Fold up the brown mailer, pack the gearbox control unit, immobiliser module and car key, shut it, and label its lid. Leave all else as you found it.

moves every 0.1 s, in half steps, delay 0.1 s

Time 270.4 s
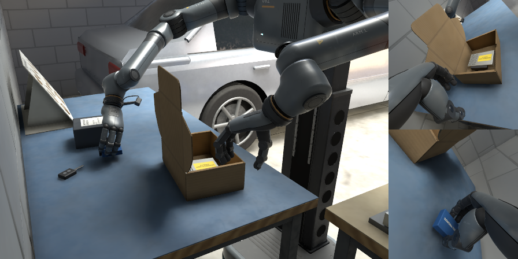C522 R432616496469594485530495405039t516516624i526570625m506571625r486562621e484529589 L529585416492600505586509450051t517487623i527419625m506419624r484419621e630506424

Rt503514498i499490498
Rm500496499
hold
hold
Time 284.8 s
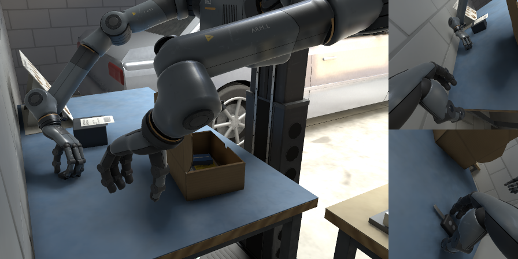C522 R405620469489594467590496456055t516511623i527583625m506583624r484583621e437528544 L478578376493600505583509446051t517487623i527419625m506419624r484419621e574504394

Rm500495500
Rt501505500i500495500m500495500r500495500
Rt501505500i500495500m500495500r500495500
Rm500495500r500495500
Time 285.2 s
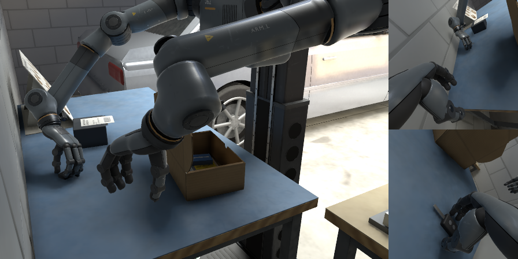C522 R405620469489594467590495456049t516513623i526579625m506577625r485577621e437528544 L478578376493600505583509446051t517487623i527419625m506419624r484419621e574504394

Rt501505500i500495500m500495500r500495500
Rt501505500i500495500m500495500r500495500
Rt501505500i500495500m500495500r500495500
Rt501505500i499494500m500495500r500495500
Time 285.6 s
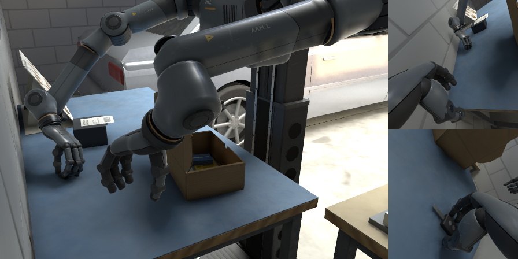C522 R405620469489594467590495457042t516516623i526577625m506570625r485570621e437528544 L478578376493600505583509446051t517487623i527419625m506419624r484419621e574504394

Rt501505500m500495500r500495500
Rt501505500i499494500m500495500r500495500
Rt501505500i499493499m500495500r500494500
Rt501505500i499493499m500495500r500494500
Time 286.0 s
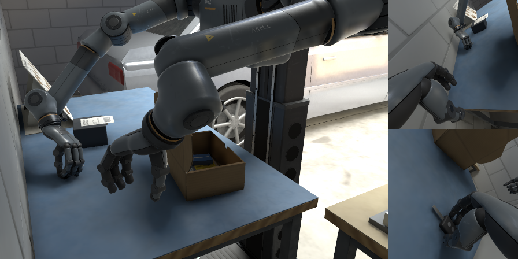C522 R405620469490594467590494457034t516519623i526574625m506565625r486564621e438528544 L478578376493600505583509446051t517487623i527419625m506419624r484419621e574504394

Rt501500500i499493500m500500499r501494500
Ri500495500m500500499r501494500
Ri500495500r501494500
Ri499493500r501494500
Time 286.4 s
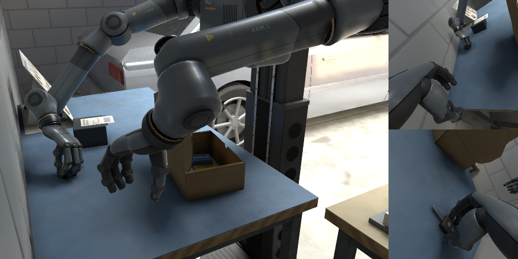C522 R405620469490594467590494457031t516519624i525568625m506565624r487556621e437528544 L478578376493600505583509446051t517487623i527419625m506419624r484419621e574504394

Rt501505500i500497499r500504500
Rt501512498i500495498m500498499
Rt501517497i499492497m500496499
Rt502517496i499490497
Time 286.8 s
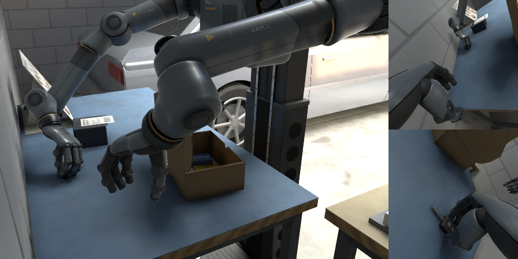C522 R405620469490594467590494457028t516521623i525567625m506564624r486558621e438528544 L478578376493600505583509446051t517487623i527419625m506419624r484419621e574504394

Ri499489497m500494498
Rt502516497r500499500
hold
hold
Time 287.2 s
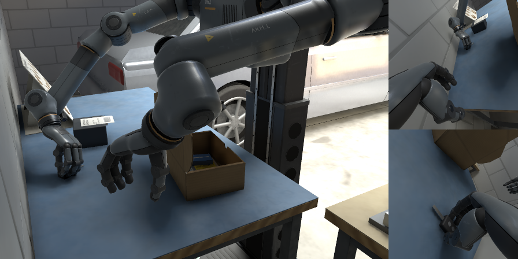C522 R405620469490594467590494457027t516522623i525567625m506564624r486559621e438528544 L478578376493600505583509446051t517487623i527419625m506419624r484419621e574504394

R497490503
R499472504
R501452504t502513498i499490498m500495499
R503444510t502511498i499491498m500498500
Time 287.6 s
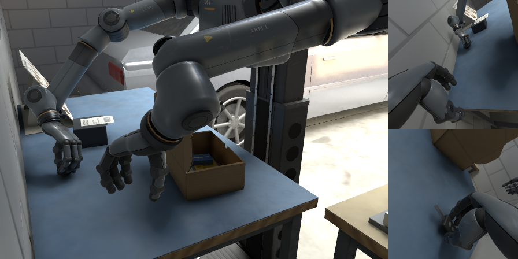C522 R405616470490594467590495457026t516523623i525567625m506563624r486558621e436525545 L477578376493600505583509446051t517487623i527419625m506419624r484419621e574504394

R502460508
R503486503m500498499
Rt503511498
hold
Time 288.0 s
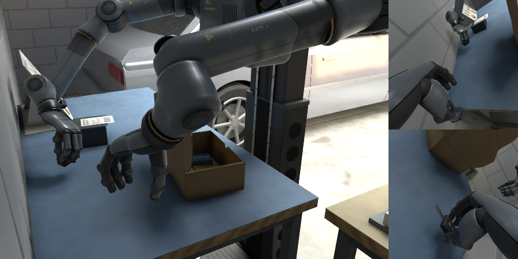C522 R406610471489594467590495457026t516522624i525567625m506563624r486558621e434517549 L478578376493600505583509446051t517487623i527419625m506419624r484419621e574504394

R499494502500502500500e496490501
R501460523502512499500e487448531
R503424543503524497500
R500418563503530497500t502512498
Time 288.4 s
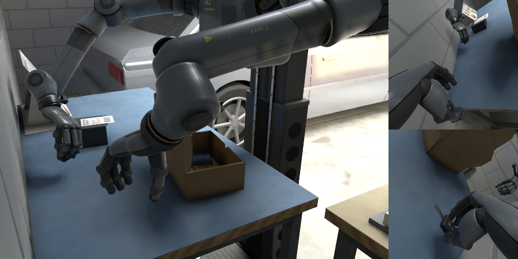C522 R405604474488594469587495451026t516522624i525567625m506562624r486558621e432513552 L477578375493600505583509446051t517487623i527419625m506419624r484419621e574504394

R499432578503532497500t502514497i499490497
R491448588505534494500t502515497i499489497m500497499
R489460593505536494500t502516496i499488497
R487466596505536496500e531466601
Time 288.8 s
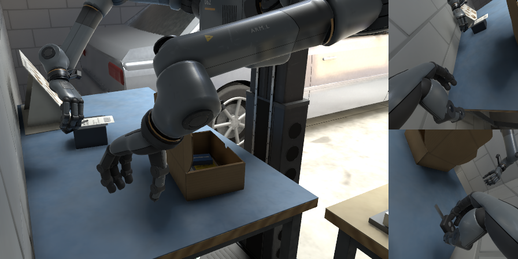C522 R405591492483595475571494430026t516522624i525567625m506562624r486558621e433496573 L477578376493600505583509446051t517487623i527419625m506419624r484419621e574504394

R490468591505532496500e534476592
R494478556503520497500e523488556
hold
R498502501t503513497i499489497
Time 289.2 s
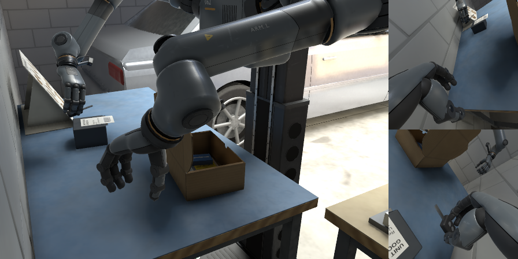C522 R403585508481596481556495417025t516523623i525567625m506563624r486558621e440491591 L478577376493600505583509445051t517487623i527419625m506419624r484419621e574504394

Rt503510498i499491497m500498499
B499500500
Rt503511498 B493500501
Ri499491498 B481500502
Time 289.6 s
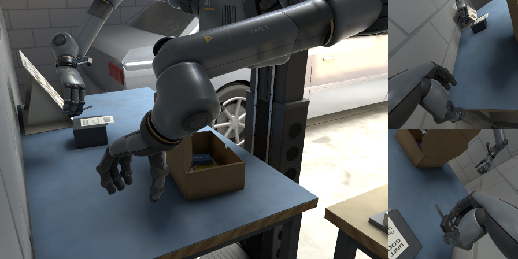C522 R403586507482596481556495418026t516522623i525567625m506562624r486558621e440491591 L478578376493600505583509446051t517487623i527419625m506419624r484419621e575504394

B467500504
R509494503 B455500507
B446499509
B441499510
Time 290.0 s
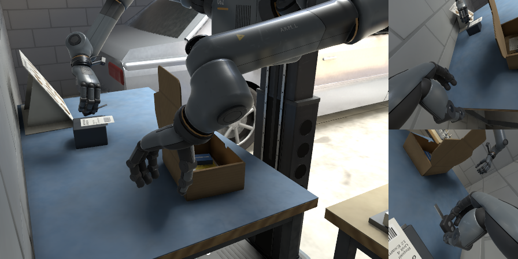C522 R417586513482597481557495418026t517522623i525567625m506562624r486558621e451491596 L493578383493600505584509446051t517487623i527419625m506419624r484419621e587504400

B439499508
B440500506
B444500506
B451500506
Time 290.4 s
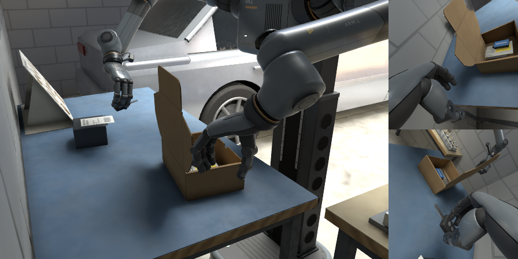C522 R441585523482596481559495420026t517522623i525567625m506562624r486558621e471491607 L520578394492600505585509449051t517487623i527419625m506419624r484419621e613504414

B461500506
B473500504
B487500502
hold
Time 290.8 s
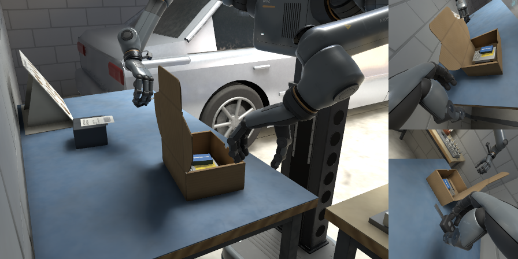C522 R455585529482596480561495421026t517522623i525567625m506562624r486558621e486491614 L536577402492600504586509450051t517487623i527419625m506419624r484419621e630504424

hold
Rt501511498m500499500
hold
hold
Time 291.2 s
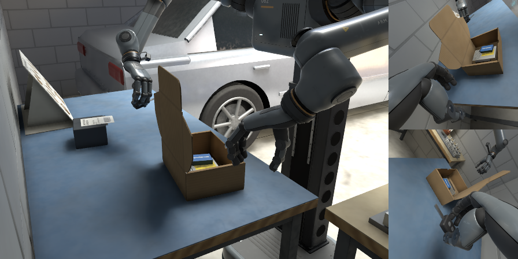C522 R453586528483597480561495421026t516522623i525567625m506563624r486558621e486491614 L534578401493600505586509450051t517487623i527419625m506419624r484419621e631504424

hold
hold
hold
hold
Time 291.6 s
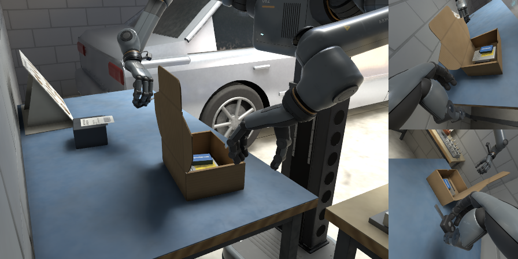C522 R454586529482596480561495421026t516522623i525567625m506563624r486558621e486491614 L535578401492600505586509450051t517487623i527419625m506419624r484419621e631504424

R545504505499508502500
R591508510499518502500
R608508513497522503500
R607508507497520505500t503513498i499490497m500498500
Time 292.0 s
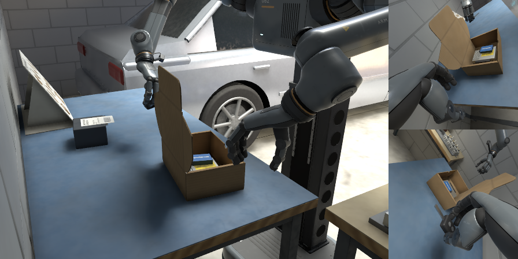C522 R466587530480596482554495416026t516522623i525567625m506563624r486558621e489490619 L535578401492600505586509450051t517487623i527419625m506419624r484419621e630504424

R602512492497520503500t503515497i499489497
R592512472497520503500t503516496i499488496m500497499
R570510443499516502500
R550508418500512500500
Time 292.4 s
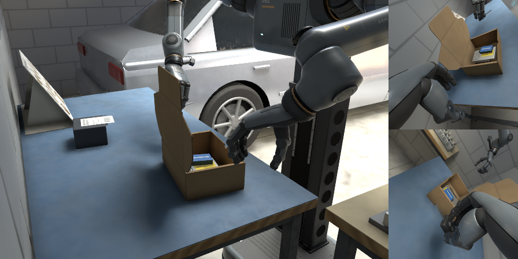C522 R487590526474595484540495409025t516523623i525567625m506562624r486558621e492490625 L535578401492600505586509450051t517487623i527419625m506419624r484419621e630504424

R537506403500510500500t503516497i499488497
R530506401499510502500
R528506401499510502500
R528506401498508501500
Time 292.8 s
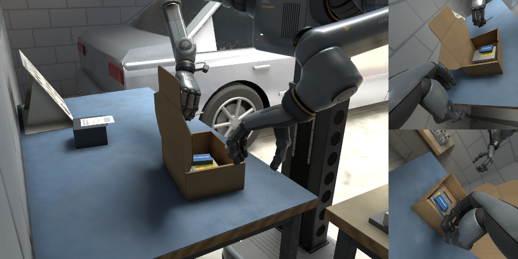C522 R493592507472595486534496406025t516523623i525567625m506563624r486558621e483493606 L535578401492600505586509450051t517487623i527419625m506419624r484419621e631504424

R530504401498508501500
R530506399499510502500
R528506399499510502500e508514395
R528506399497508503500e517512397
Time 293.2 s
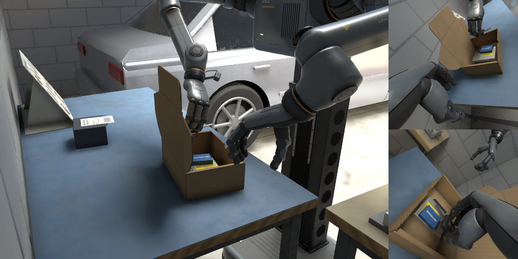C522 R500593483470595488526496404025t516523624i525567625m506563624r486558621e480497583 L535578401492600504586509450051t517487623i527419625m506419624r484419621e631504424

R528506399497508503500e525514398
R526504406499508502500
R516502443498506501500
R504498480498502501500
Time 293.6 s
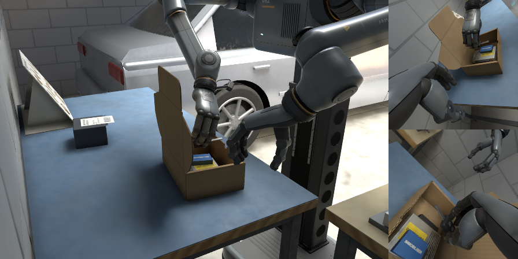C522 R505595462468594489521495402025t516523624i525567625m506563624r486558621e484499561 L535578401492600505586509450051t517487623i527419625m506419624r484419621e631504424

Rt503513497i499489497m500498499
Rt503511498i499490498
R499500502
Ri499490497
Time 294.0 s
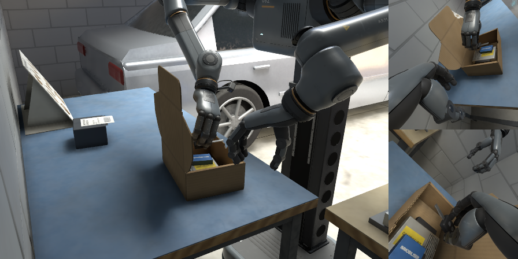C522 R505594462467594488520495402026t517523624i525567625m506563624r486558621e485500559 L535578401492600504586509450051t517487623i527419625m506419624r484419621e631504424

R500520500t502511498m500499500
R500556500
R501578502
R498578501
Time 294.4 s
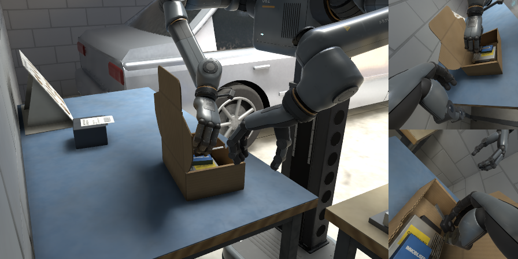C522 R505602462467594489520495402026t517522624i525567625m506562624r486558621e485505558 L535578401492600505586509450051t517487623i527419625m506419624r484419621e631504424

R500566500t502513497e508558500
R502550501t502511498e509540495
R502530501e506526498
Rt502512497
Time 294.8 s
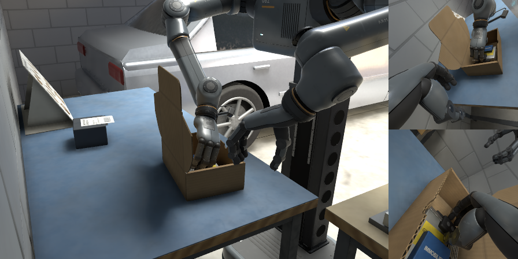C522 R505614461467594488520495402026t516522624i525566625m506562623r486558621e487518558 L535578401492600505586509450051t517487623i527419625m506419624r484419621e631504424

Rt502514497i499490497
Rt502516497i499489497m500498501
R499514502t503517497
R499512502t501508499i500494499m500499501
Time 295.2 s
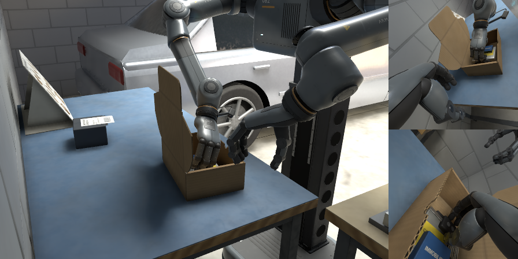C522 R505614461466593487520494402026t516522623i525566625m506562623r486558621e487519558 L535578402492600504586509450051t517487623i527419625m506419624r484419621e631504424

R499508502t500500499i500501500m500500499
R498506501t500499500i500501500m500501500r500501500
Rt500499500i500502500m500502500r500502500
R499504502t500498500i500502500m500503501r500503500
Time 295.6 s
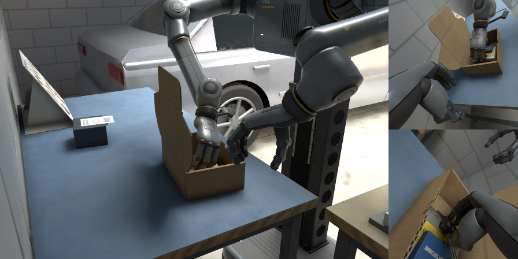C522 R505615461467594488520495402029t516520623i525568625m506563623r486559621e487518558 L535578401492600505586509450051t517487623i527419625m506419624r484419621e631504424

Rt500498500i500503500m500504501r500504500
Rt501495500i501507499m500511501r499509500
Rt501497500m500513501r499512500
Ri500504500m500508501
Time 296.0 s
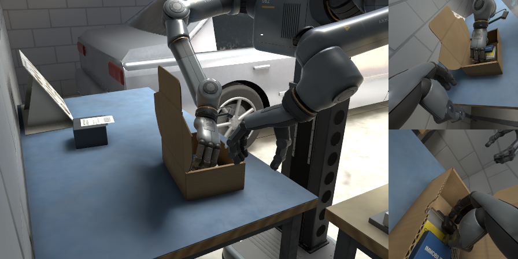C522 R505615461467594488520495402039t516517623i526573625m506571624r486566621e487519558 L535578401492600505586509450051t517487623i527419625m506419624r484419621e631504424

Rm500502500r499507500
Ri500499500m500499500
R501498502i500499500
hold
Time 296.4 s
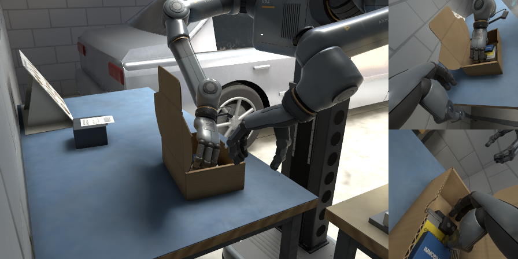C522 R505615461467594488520495402043t516516623i526575625m506576624r485575621e487519558 L535578401492600505586509450051t517487623i527419625m506419624r484419621e631504424

R500498500
Rt500501500
Rt500503500
hold
R502492501e500492500 L500492500e500490500
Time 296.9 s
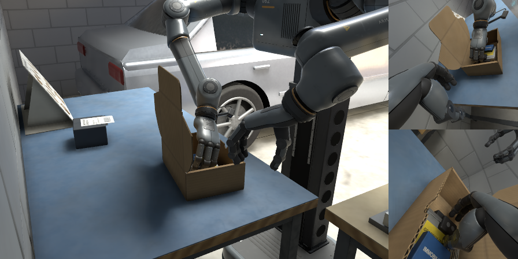C522 R505615462467594488520495402041t516517623i526575625m506575624r485575621e487518558 L535578401492600505586509450051t517487623i527419625m506419624r484419621e631504424

R501476502e500478500 L500476500e500476500
R500462500e500462500 L500460500e500464500
R500450500e500454500 L501452502e502456501
R501446502e498448501 L501446502e502452501
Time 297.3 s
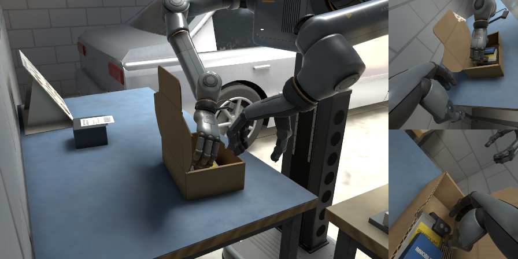C522 R505610461467594488520495402040t516518623i526575625m506575624r485575621e487513558 L535573401492600505586509450051t517487623i527419625m506419624r484419621e631500424

R500452500e500454500 L500452500e500454500
R500456500e499456498 L500454500e500456500
R500466500e502464499 L500466500e500464500
R500466500500502500500e502464499 L500464500e500464500
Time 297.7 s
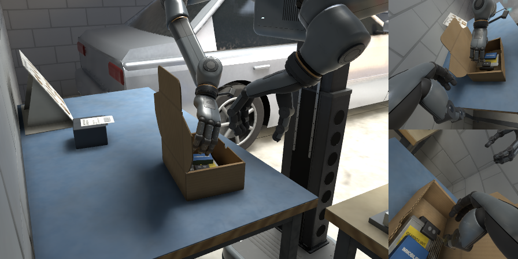C522 R505598461467594488520495402040t516518623i526575625m506575624r485575621e487503558 L535561401492600504586509450051t517487623i527419625m506419624r484419621e631489425

R500458500e500460500 L500458500e500458500
R500458500e500460500 L501460502e500460500
R501472502e502470499 L501472502e498466499
hold
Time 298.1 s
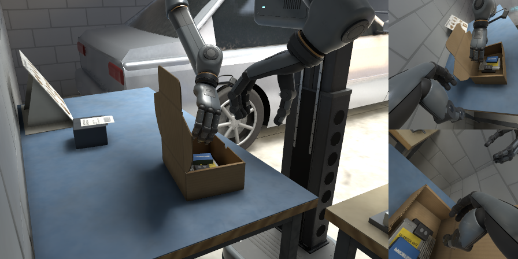C522 R505590461467594489519495402040t516518623i526575625m506575624r485575621e487494558 L535553401492600505586509450051t517487623i527419625m506419624r484419621e631481425

R500500500
hold
hold
hold
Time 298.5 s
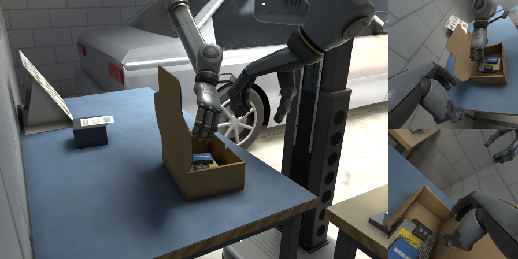C522 R505589461467594489519495402040t516518623i526575625m506575624r485575621e487493558 L535552401492600505586509450051t517487623i527419625m506419624r484419621e631479424

R503454503499516496500t500502500i500497500m500498500r500496500 L484504503511486503500
R503410503497534490500i500499500m500499500 L467512502525472507500
R502392499496542489500t501507499i500496499m500498499e492428500 L463518501530466508500
R499394498497544490500t500503500i500498500m500497500e496428499 L463518501530466508500
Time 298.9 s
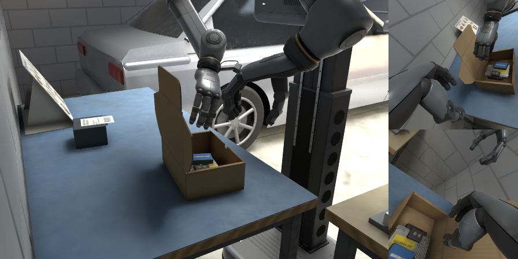C522 R506577462470595492503492400037t517520623i526573625m506574624r485572621e486487559 L530554402488598515592517463051t517487623i527419625m506419624r484419621e629481424

R498392499497542490500t500504500i500497500m500499500e499432502 L463516503528466508500
R498394501496542489500t500499501i500500501e501436504 L462516505528466508500
R496394499496544489500t500502500i500499500m500499500e503438503 L462516505528466508500
R492402500497546490500t500499500i500501500e505448503 L462518505530466508500
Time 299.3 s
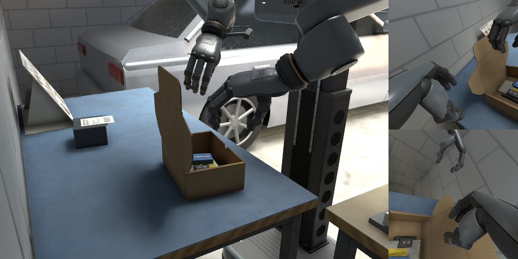C522 R506554462477597497470490405032t517523624i526571625m506573624r485571621e485472560 L521558403477592532596527493051t517487623i527419625m506419624r484419621e626486423

R485422498497548490500t500499500e508462498 L463518503529466506500e495534504
R476450497496550489500e508480493 L464520505527466506500e498544507
R470470497496550487500e505492490 L464518505528466508500e502542508
R470482499496550487500e507500488 L462518505528466508500e499540509
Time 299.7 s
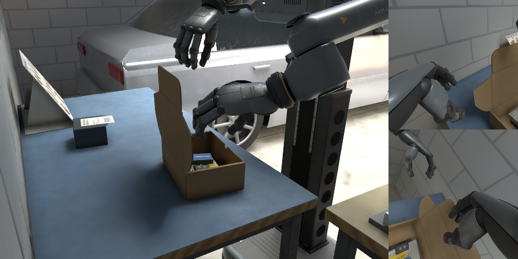C522 R502539462485599501437491423032t517523623i526571625m506571624r485571621e486464559 L513561405463582544593529523051t517487623i527419625m506419624r484419621e625494424

R468488499496552487500e506506486 L462518505528466508500e496536507
R466494498496550489500e506508486 L462518507528466508500e494534508
R463494497496546489500e504508486 L464518507530466508500e492530507
R460498493497542490500 L464518507530466508500e487520504
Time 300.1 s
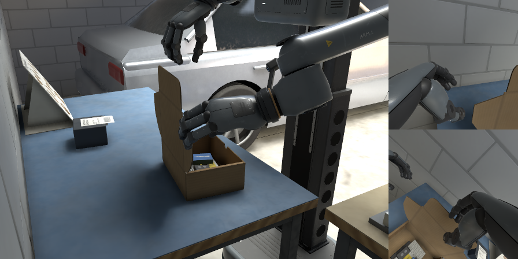C522 R495537462496600501412497452032t517523623i526572625m506571624r485571621e487465557 L504565406447569549582525552051t517487623i527419625m506419624r484419621e624502426

R455522489498526494500 L467518508528466508500e484512501
R452548485 L467518508527466506500e481508500
R468566491 L471522507527466506500
R489576497 L475526508528466508500
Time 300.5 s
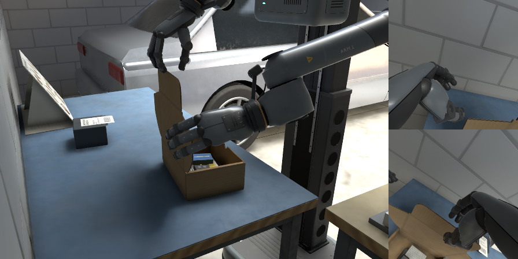C522 R487542460500600500406500466032t517523623i526572625m506571624r485571621e488469554 L497568407433557548566517573051t517487623i527419625m506419624r484419621e620506426

R500580500i500499500 L481540506530466508500
R504574499e509538487 L485554507527468506500
R504546499 L493538504516480504500
L499514502t500501500
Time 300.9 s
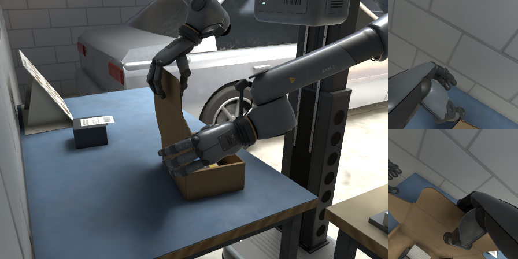C522 R486560459500600500406500466032t517523623i526571625m506571624r485571621e489478551 L492577409419543540544500590051t517487623i527419625m506419624r484419621e616511428

R501500502
hold
hold
hold
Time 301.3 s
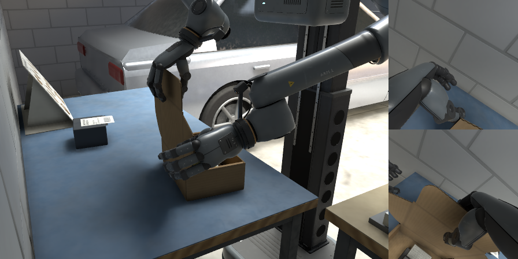C522 R486561459500600500406500466032t517523623i526571625m506571624r485571621e489479551 L492578409418542539543500590052t517488623i527419625m506419624r484419621e615513429

hold
L500498500
hold
hold
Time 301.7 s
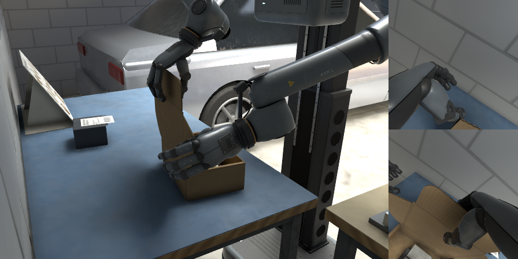C522 R486561459500600500406500466032t517523623i526571625m506571624r485571621e489479551 L492578409418542539543500590052t517488623i527419625m506419624r484419621e615513429

hold
Rt500502500i500497500m500498500r500496500 L499498502
Rt500505500i500495500m500496500r501494500
Ri500495500r501494500 L501500504
Rt500504500i500495500m500496500r501494500 L505500503
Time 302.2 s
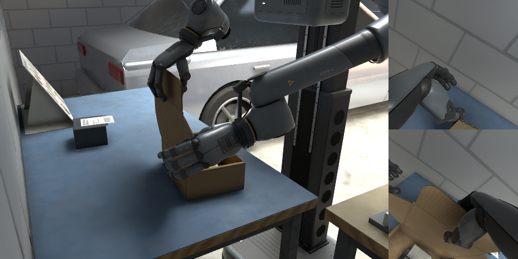C522 R486561459500600500406500466026t517526623i525567625m506569624r486567621e489479551 L491577409418542539543500590052t517488623i527419625m506419624r484419621e615512429

Rt500504500i500495500m500496500r501494500 L507500502
Ri500495500m500496500r501494499 L505500503
Rt500504500i499495500m500496500r501494499 L505500503
Rt500504500i499495500m500496500r501494500 L505498503
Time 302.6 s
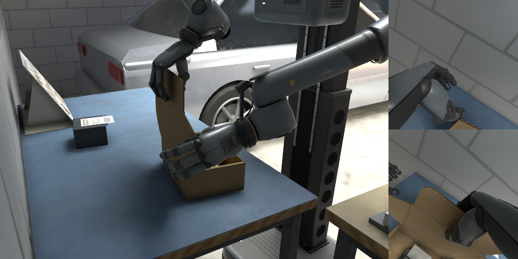C522 R486560459500600500406500466017t517530624i525562625m506564624r486560621e489479551 L492578409418542539543500590052t517488623i527419625m506419624r484419621e616512429

Rt500504500i499494500m500496500 L507498504
Rt500504500i499494500m500496500r500495500 L510500505
Rt500499500i499494500m500496501 L517500509500502500500
Rm500496501 L523500514500504500500
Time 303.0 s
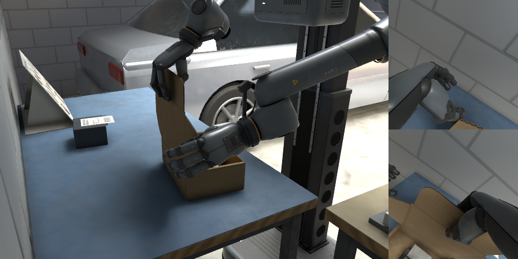C522 R486561459500600500406500466007t517534624i524555625m506559624r487553621e489479551 L494578410418542539543500590052t517487623i527419625m506419624r484419621e618512429

R500506500m500495500r500499500 L527498519500506500500
R500512500m500494500 L528498525t500501501
Rt501511498i500494498m500498499r500496500 L526498532501504502500
R499502502t502523493i499488495m500496497 L524496537501506502500
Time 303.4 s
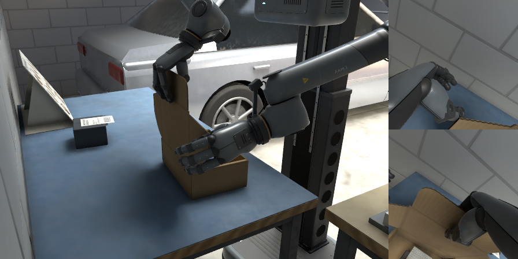C522 R486562459500600500406500466005t517530624i524551625m506553625r487552621e489480551 L500577414420543542546500589050t516486624i527419625m506419624r484419621e623511429

Rt504533485i499482491m500494495 L521494542500506500500t501503500
Rt505534483i499482490r501492496 L513494544500508500500
Rt506534484i498481491m500493497r501490495 L504494541500518500500
L494494535500528500500
